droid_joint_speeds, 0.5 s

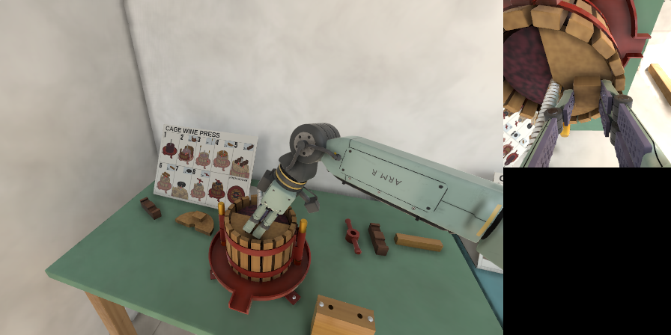R joints 57 110 -77 115 -54 70 150, 645 139 219, 1 43 -90, -100 2 0, 31. Torso joints 612. Base. Camera 242 27 616, 82 26 -51, 30 -95 0

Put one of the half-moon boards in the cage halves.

[0.00, 0.00, 0.00, 0.00, 0.00, 0.00, 0.00, 0.61, 0.000, 0.000, 0.000, 0.000]
